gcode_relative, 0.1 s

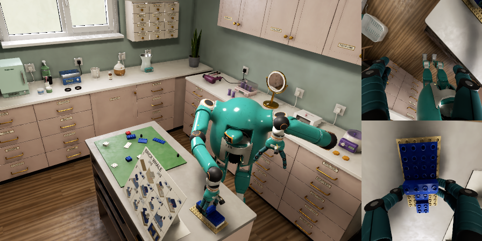R 626 -73 56, 0 -1 -100, 83 -55 0, 57, tips 0 -39 145, 12 35 146, -12 36 146. L 399 184 264, 0 -1 -100, 0 -100 1, 126, tips 0 75 145, 12 -74 147, -12 -74 147. Base. Camera 1561 -2 1105, -84 -22 -50, -28 96 5

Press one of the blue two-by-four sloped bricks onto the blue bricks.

T1 G91 G1 X0.0 Y0.0 Z0.0 A0.0 B0.0 C0.0 S42.2
